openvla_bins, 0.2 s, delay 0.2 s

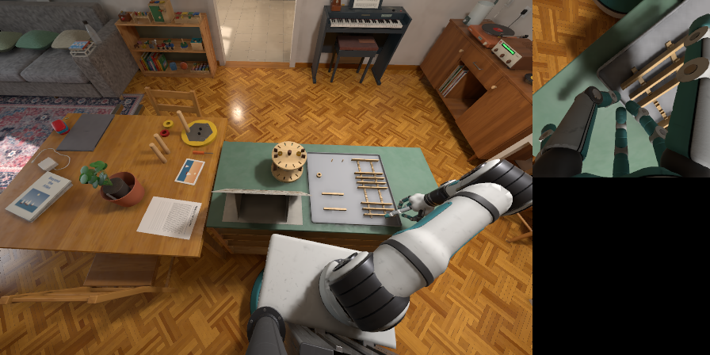R 683 171 973, -16 47 87, 4 -87 49, 14, tips 0 -15 146, 113 -37 129, 9 12 147, -9 12 146, -112 -37 129. Base. Camera 995, 0 -52 -86

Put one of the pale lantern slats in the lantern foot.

128 128 128 128 128 128 23 128 128 128 128 128 128 128 128 128 128 128 128 128 128 128 128 128 128
